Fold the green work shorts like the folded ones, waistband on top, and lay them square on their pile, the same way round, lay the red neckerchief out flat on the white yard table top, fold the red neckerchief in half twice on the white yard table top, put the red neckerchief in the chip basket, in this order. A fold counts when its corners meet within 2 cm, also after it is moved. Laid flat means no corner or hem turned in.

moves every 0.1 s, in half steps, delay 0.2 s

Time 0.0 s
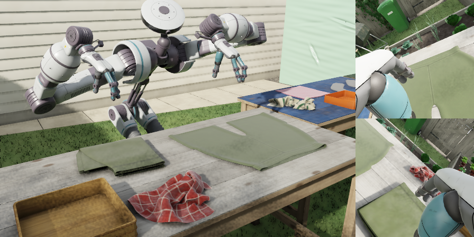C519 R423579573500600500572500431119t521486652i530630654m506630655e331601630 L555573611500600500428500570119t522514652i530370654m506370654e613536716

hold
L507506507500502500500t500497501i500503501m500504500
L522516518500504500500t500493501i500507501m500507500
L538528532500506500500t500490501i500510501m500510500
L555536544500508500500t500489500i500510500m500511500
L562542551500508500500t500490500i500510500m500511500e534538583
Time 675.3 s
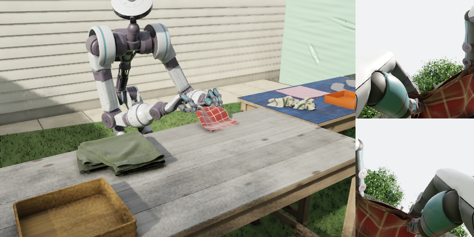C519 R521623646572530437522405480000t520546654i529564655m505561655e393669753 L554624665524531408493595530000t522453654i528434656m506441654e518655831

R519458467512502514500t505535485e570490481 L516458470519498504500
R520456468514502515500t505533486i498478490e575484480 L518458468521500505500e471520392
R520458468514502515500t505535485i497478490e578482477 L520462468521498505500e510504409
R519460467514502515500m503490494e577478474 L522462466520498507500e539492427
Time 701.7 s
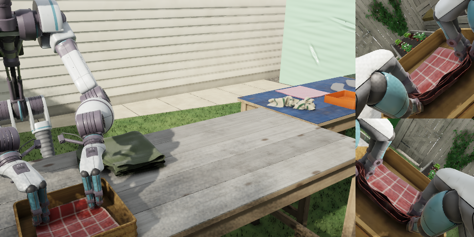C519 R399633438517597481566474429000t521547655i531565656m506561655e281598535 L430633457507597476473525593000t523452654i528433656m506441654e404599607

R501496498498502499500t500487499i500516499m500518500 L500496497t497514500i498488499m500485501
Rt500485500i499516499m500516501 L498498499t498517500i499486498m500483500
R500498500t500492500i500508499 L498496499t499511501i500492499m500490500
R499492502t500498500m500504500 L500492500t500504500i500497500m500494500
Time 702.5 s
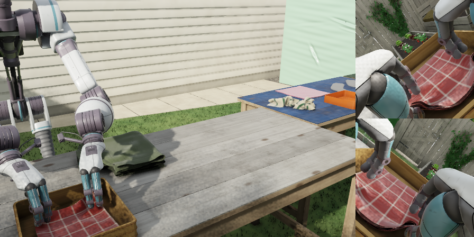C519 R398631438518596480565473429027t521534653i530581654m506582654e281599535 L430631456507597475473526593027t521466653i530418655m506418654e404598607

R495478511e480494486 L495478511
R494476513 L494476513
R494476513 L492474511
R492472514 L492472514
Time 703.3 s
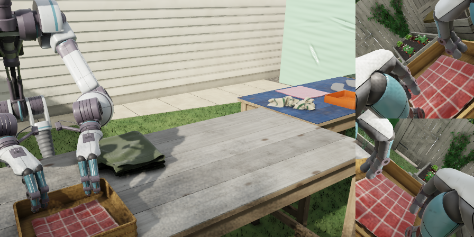C519 R396622442518596480565473429027t521535653i530581654m506582654e276599534 L428622461507596475473526593026t522466653i530419655m506418654e406600611

R487456522 L487456522
R487452522 L487452522
R488454524 L487454522
R491462520 L489462519
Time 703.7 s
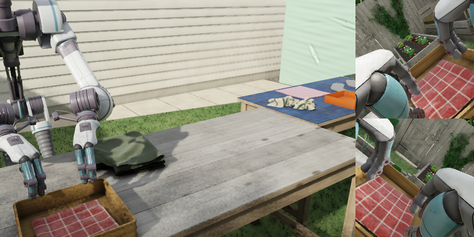C519 R394614447518596480565473429027t521535653i530581654m506582654e273599534 L425615465507596475473526593026t522465653i530419655m506418654e407601613

R494472513 L491472513
R497486505 L495486507
hold
hold
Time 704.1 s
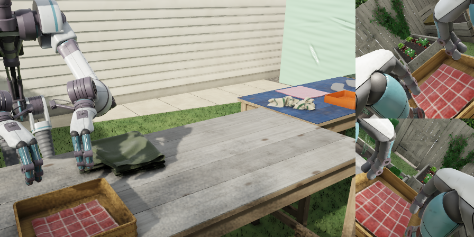C519 R392607451518596480565473429027t521535653i530581654m506582654e271599533 L423607469507596475473526593026t522465653i530419655m506418654e408601615

R500500500
hold
hold
R497494505t500498500i500502500m500502500 L497492505498500499500t500502500i500498500m500498500
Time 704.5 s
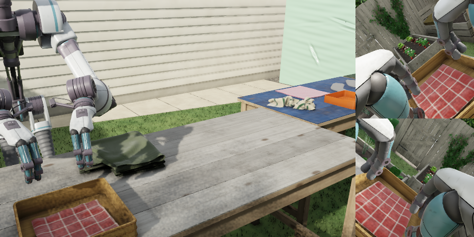C519 R391606451517596480565474429027t521535653i530581654m506582654e271599533 L423606469507597475473526593026t522465653i530419655m506418654e408601615

R493486510501500498500t500494500i500505500m500505500 L493484510t500506500i500494500m500494500
R489476519500500497500t500491500i500509500m500508500 L489476519498500499500t500509500i500491500m500491500
R484472526t500489500i500511500m500510500 L487472525498500499500t500511500i500489500m500489500
R482472529498500499500t500489500i500511500m500511500 L484472530498500499500t500511500i500489500m500489500
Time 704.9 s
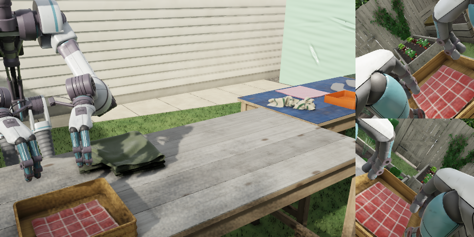C519 R391604452518596480565473429033t521531653i530585654m506585654e270599533 L422604470508596474473527592033t521469653i530415655m506415654e408601616

R484472530498498499500t500489500i500511500m500511500 L484472530497500498500t500512500i500489500m500489500
R482474532498498499500t500488500i500511500m500511500e477504501 L482474529t500512500i500489500m500489500
R482474532498500499500t500488500i500511500m500511500e477504501 L482476529497500500500t500512500i500489500m500489500
R482474532t500488500i500511500m500512500 L481474531t500511500i500489500m500489500
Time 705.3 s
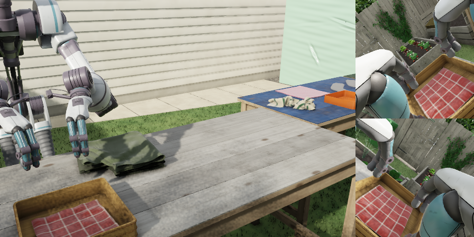C519 R387598458520596479565471429060t521518653i530599654m506598654e267601534 L419598476509596472473529592061t521482653i530401655m506401654e409602619

R482476532500500497500t501489500i500511500m500512500 L481476533t500511500i500489500m500489500
R482476532t501489500i500511500m500511500 L482476532498500499500t500511500i500489500m500489500
R481476531t500489500i500511500m500511500 L482476532t500512500i500489500m500489500e506504519
R482476532498500499500t500488500i500507501m500511500 L480478532498500499500t500511500i499491500m500489500e506504519
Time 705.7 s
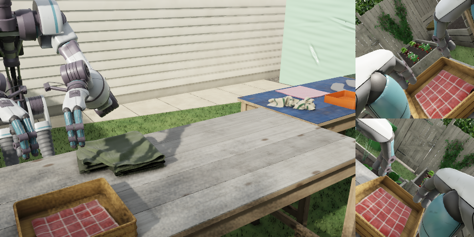C519 R384593464521595478564469430088t521504653i530613654m506613654e263602535 L415593482509595471473531591089t521496653i530387655m506387654e409604623

R481476533497500498500t500489499i500511499m500511500 L480476532497500500500t500511499i499493500m500489500e505504521
R480480535497500498500t500492498i500508499m500509500 L480482532496500499500t500508498i500495499m500492500
R480476532t500496499 L481478533i500494499m500495500
R481478533498500499500 L481478533497500498500
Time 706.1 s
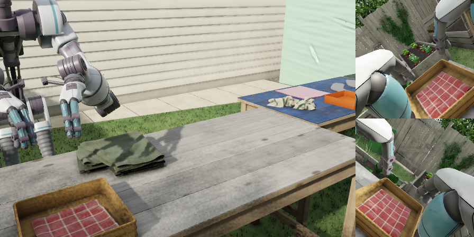C519 R380589471522595476564467430117t521489653i530626654m506627655e259604537 L411589489509594469473533591117t521511653i530375655m506373654e410605627

R481482533497500498500 L481480533
R480482535 L481482533498500499500
R478480534500500497500 L478480534497500500500t501500500
R480478535500500497500 L478480534496500499500
